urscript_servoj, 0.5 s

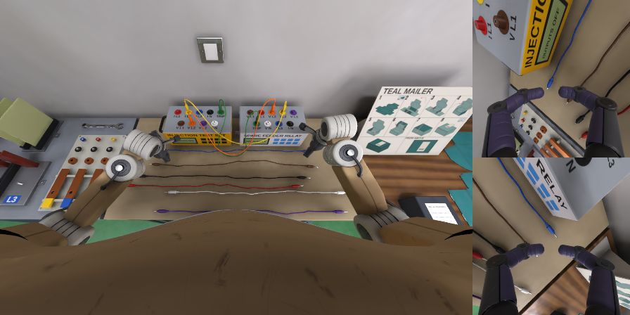R joints 9 16 -19 107 17 -96 43, 418 -314 111, 33 -18 -93, 71 -60 37, 21, tips 0 -19 130, 0 18 131. L joints 6 26 -30 111 8 -85 53, 416 303 103, 48 21 -85, -77 -37 -52, 21, tips 0 19 130, 0 -18 130. Torso joints 672. Base. Head 0 63. Camera 78 0 671, 45 0 -89, 0 -100 0
servoj([0.1597, 0.2761, -0.3345, 1.8656, 0.2938, -1.6694, 0.7455]) # right
rq_move(213) # right
set_thumb([0.000, -0.019, 0.130]) # right
set_index([0.000, 0.018, 0.131]) # right
servoj([0.1084, 0.4623, -0.5323, 1.9429, 0.1331, -1.4802, 0.9224]) # left
rq_move(213) # left
set_thumb([0.000, 0.019, 0.130]) # left
set_index([0.000, -0.018, 0.130]) # left
set_torso([0.672])
set_base([0.000, 0.000, 0.0000])
set_head([-0.0004, 1.0988])

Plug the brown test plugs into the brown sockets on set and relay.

servoj([0.2347, 0.2776, -0.3933, 1.6087, 0.0969, -1.8123, 0.4821]) # right
set_index([0.000, 0.019, 0.131]) # right
servoj([0.1862, 0.3369, -0.3753, 1.6703, -0.0705, -1.7116, 0.5272]) # left
set_index([0.000, -0.019, 0.131]) # left
set_base([0.000, 0.000, -0.0002])
set_head([-0.0028, 1.0968])
